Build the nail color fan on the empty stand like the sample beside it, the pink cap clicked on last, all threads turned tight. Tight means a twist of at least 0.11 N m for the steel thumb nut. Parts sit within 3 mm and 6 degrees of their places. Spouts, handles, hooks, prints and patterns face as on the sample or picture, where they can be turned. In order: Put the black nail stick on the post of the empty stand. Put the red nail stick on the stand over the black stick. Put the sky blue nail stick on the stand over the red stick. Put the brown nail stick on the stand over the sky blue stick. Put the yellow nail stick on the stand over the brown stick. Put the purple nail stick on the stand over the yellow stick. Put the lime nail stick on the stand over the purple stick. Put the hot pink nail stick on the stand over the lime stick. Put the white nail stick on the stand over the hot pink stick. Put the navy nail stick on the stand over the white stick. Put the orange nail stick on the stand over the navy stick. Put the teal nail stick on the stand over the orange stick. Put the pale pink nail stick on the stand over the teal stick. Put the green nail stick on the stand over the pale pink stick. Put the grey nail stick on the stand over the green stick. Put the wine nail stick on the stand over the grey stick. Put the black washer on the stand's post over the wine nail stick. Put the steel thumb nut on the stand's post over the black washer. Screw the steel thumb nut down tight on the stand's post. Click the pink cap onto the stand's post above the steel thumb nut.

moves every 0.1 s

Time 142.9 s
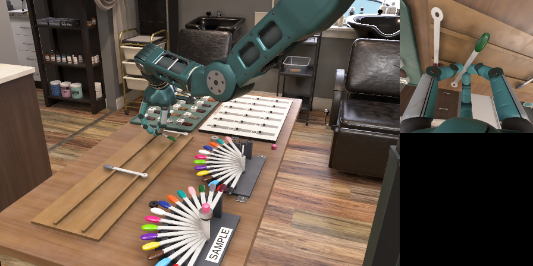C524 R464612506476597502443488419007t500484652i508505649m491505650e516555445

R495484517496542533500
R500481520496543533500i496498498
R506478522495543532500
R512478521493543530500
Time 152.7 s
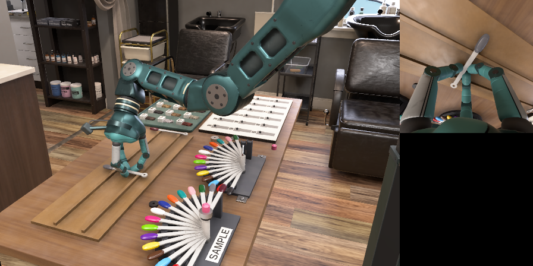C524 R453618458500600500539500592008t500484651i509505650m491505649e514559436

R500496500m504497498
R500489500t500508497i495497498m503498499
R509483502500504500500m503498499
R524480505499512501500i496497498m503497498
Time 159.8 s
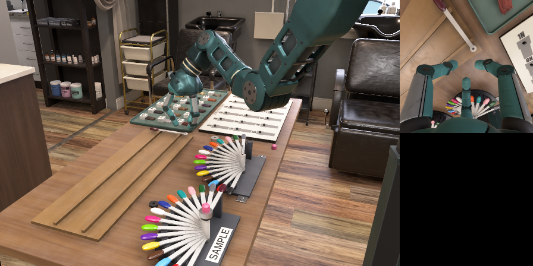C524 R486606508499600500600501504039t500472652i524514652m476514652e534560451

R469512529501496499500
R478514521501497500500
R487514512501498500500
R496512505
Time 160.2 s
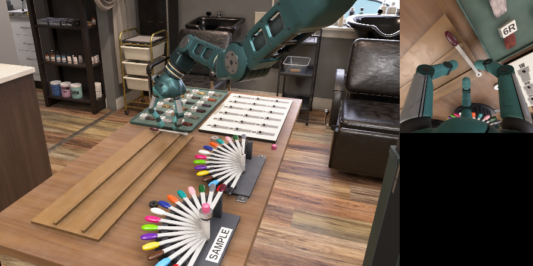C524 R475611517500600500600500508039t500472652i524514652m476514652e526547462

R500508501
hold
hold
hold
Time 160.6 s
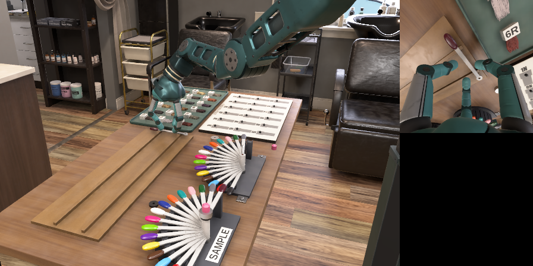C524 R475613518500600500600500509039t500472652i524514652m476514652e526547462

R500506501t500505500i496498500m504498500
R499510501t500511500i491495500m509495500
R499511500t500512500i490494500m510494500
R499509500t500505500i495497500m505497500
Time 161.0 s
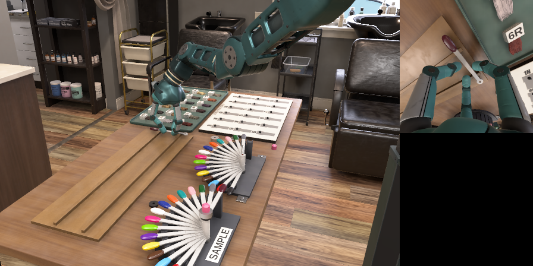C524 R475616518500600500600500509026t500480652i519511652m481511652e525546463

R500506500t500504499i495497498m505497498
R500503500t500502500i498499500m502499500
Rt500501500i499499500
Rt500503498i495497498m504498498
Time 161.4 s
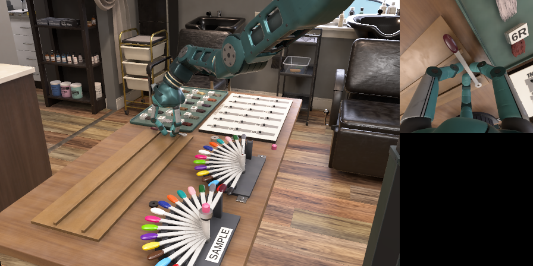C524 R475618518500600500600500509015t500485652i514508652m486508652e525545464

R501502500t500506496i491495495m508495495
Rt500507497i490494495m509495495
hold
R500499499
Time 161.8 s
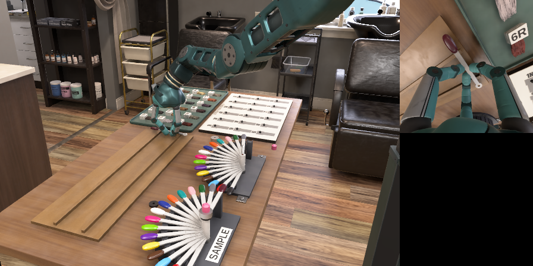C524 R475618518500600500600500509009t500488650i513508651m490506650e525545464

R500494499
R500488502501498500500
R502486510510489499500
R505487519520479498500
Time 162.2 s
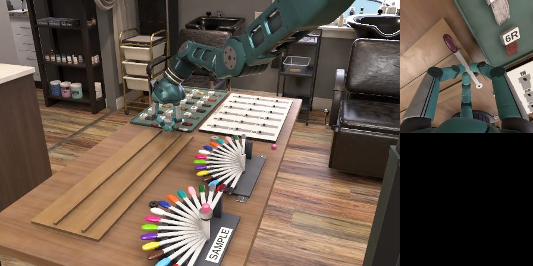C524 R475615520500600506599499515008t500489650i514508652m491505650e525547462

R505488525528470496500
R503486529533463494500
R499483526535460493500
R495479522535458493500
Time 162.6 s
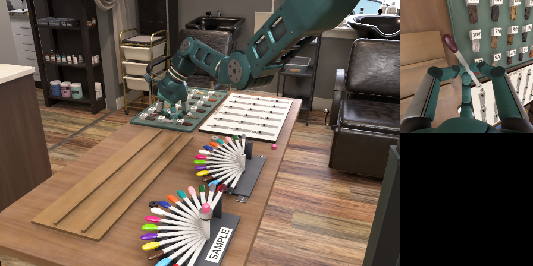C524 R476608532493587548580476556008t500489650i514508652m491505650e528553457

R491476514535458491500
R489475508534458490500
R487475499533457489500
R487475492532457487500
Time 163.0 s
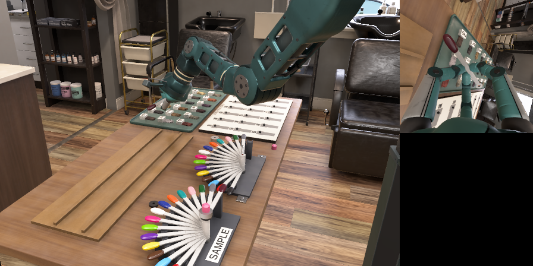C524 R471597536464559572532435569008t500489650i514508652m491505650e532560451

R488478483531457486500
R489481476530457485500
R492486469528457483500
R496490464527457481500
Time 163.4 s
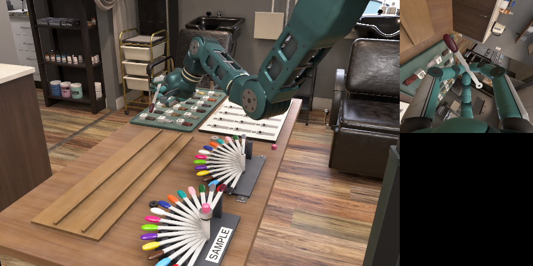C524 R466588527431541560479410537008t500489650i514508652m491505650e535566444

R501496460526457480500
R506501458524457480500
R513505457523458479500
R519508457521460478500
